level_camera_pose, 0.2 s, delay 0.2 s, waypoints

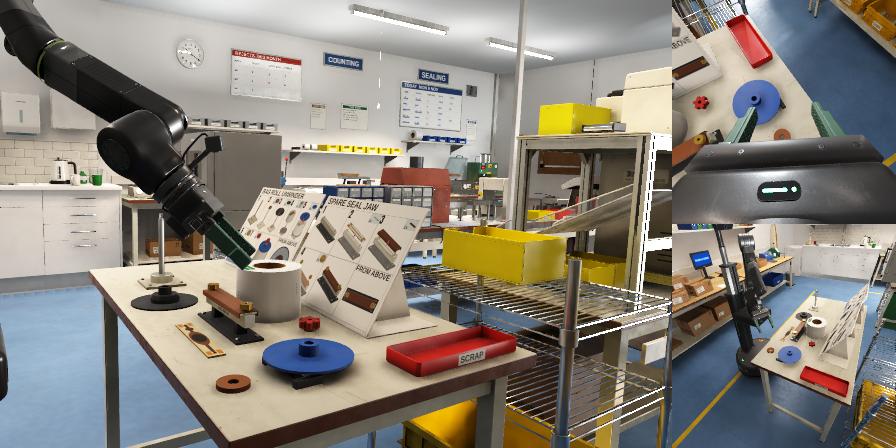R -133 135 755, 71 70 7, 10 0 -99, 78. Base. Camera 350, 0 11 99, 100 -3 0
R467534439571570507510500401078 B500500500

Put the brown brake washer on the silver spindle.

R467534439571571507510500401078 B503514489
